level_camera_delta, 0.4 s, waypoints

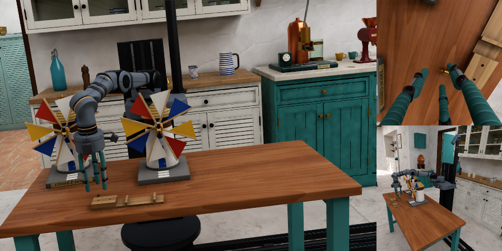R -376 534 1389, -1 100 8, 92 5 -40, 52. Base. Camera 583, -2 24 97, 100 9 0

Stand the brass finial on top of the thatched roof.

R500535500499500500472 B500500500
